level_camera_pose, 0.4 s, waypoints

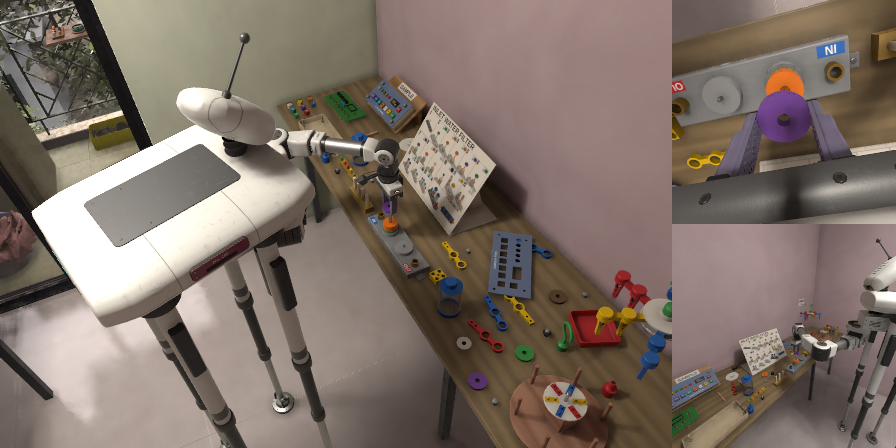R 66 1184 1269, 1 100 1, -39 -1 92, 45. Base. Camera 1334, -7 70 71, 100 10 0
R517796567501600501461499592045 B500500500

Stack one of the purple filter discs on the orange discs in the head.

R517800568501600500461500592036
